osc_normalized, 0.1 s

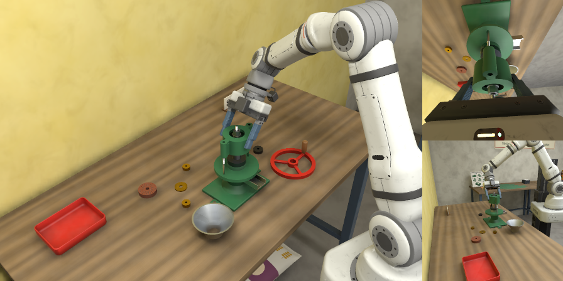R 169 -485 1009, 54 19 -82, -32 95 1, 80. Base. Camera 644 321 1709, -35 -72 -60, -88 46 -3

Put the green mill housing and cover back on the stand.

[0.000, 0.003, -0.010, 0.000, 0.001, -0.014, -0.27, 0.000, 0.000, 0.000]
